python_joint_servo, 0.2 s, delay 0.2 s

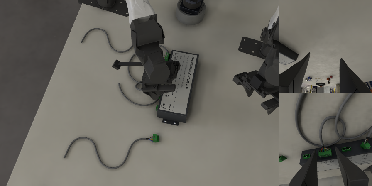R joints 41 33 82 53 70 -55, 373 7 34, -8 39 -92, -99 -16 2, 48. L joints -3 -7 112 54 81 -34, 351 312 118, 36 -13 -92, 53 85 8, 75. Camera 1117 237 1188, -52 -20 -83, -37 93 1
right.servo_j([0.720, 0.569, 1.429, 0.930, 1.221, -0.966])
right.gripper.move(0.048)
left.servo_j([-0.046, -0.127, 1.961, 0.946, 1.420, -0.593])
left.gripper.move(0.075)

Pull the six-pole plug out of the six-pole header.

right.servo_j([0.721, 0.570, 1.429, 0.929, 1.226, -0.962])
right.gripper.move(0.035)
